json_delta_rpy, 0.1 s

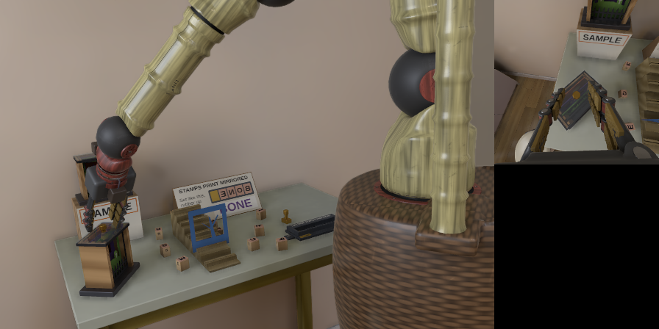R 718 152 158, 57 -24 -78, -39 -92 0, 49. Base. Camera -95 861 539, 49 -83 -26, -87 -49 -7

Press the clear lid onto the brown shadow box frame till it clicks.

{"arm": {"grip": 0.40}}
